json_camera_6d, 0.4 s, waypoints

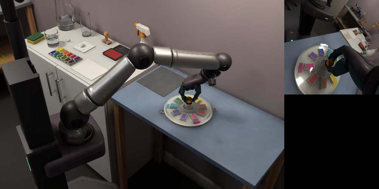R 214 20 1471, 0 78 62, -97 -15 19, 19, tips 15 30 124, 24 65 125, 6 64 125, -10 42 56, -22 42 51. Base. Camera 1006, 0 -78 -62
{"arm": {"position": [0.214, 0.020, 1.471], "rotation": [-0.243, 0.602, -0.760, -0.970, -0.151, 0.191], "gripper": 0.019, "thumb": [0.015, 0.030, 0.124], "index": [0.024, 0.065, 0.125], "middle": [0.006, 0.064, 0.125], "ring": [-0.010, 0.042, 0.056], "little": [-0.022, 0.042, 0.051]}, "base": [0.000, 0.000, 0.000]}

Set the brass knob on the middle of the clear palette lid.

{"arm": {"position": [0.214, 0.022, 1.473], "rotation": [-0.602, 0.499, -0.624, -0.799, -0.370, 0.475], "gripper": 0.005, "thumb": [0.017, 0.048, 0.118], "index": [0.022, 0.055, 0.122], "middle": [0.006, 0.056, 0.122], "ring": [-0.011, 0.042, 0.056], "little": [-0.021, 0.042, 0.051]}, "base": [0.000, 0.000, 0.000]}
